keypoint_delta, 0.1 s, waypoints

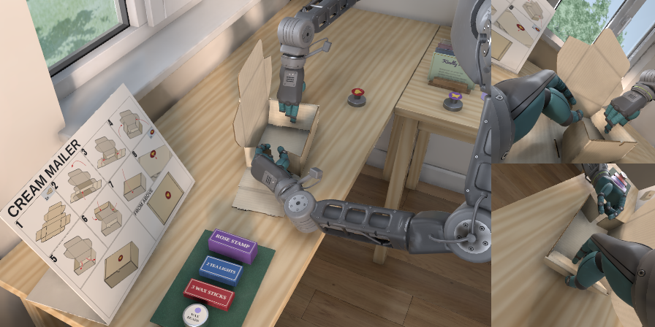R 120 827 1164, 10 95 30, -27 32 -91, 16, tips 15 30 124, 15 77 125, 6 44 74, -10 40 66. L 50 812 979, 19 20 96, 94 23 -24, 7, tips 20 -32 123, 16 -64 124, 7 -44 73, -10 -40 65. Base. Camera 873, -2 66 75, 100 2 0

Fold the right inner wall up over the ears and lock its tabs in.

R503499508495508481498501492t501505498i501492499m500500499r500500499 L501503498508504497491500501t495507501i498497501m500500499r500500499 B500500500
